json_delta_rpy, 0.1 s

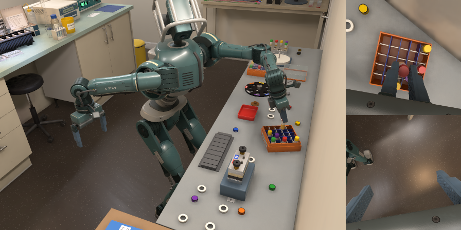R 57 -590 192, 0 0 -100, 0 -100 0, 110. L 577 20 131, 25 20 -95, 62 -78 0, 17. Base. Camera 935 -1140 915, -54 64 -55, 78 62 -5

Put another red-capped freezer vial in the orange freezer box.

{"left": {"position": {"x": -0.1, "y": -0.5, "z": -3.6}, "rotation": {"roll": 0.0, "pitch": 0.0, "yaw": -0.2}, "grip": 0.11}}
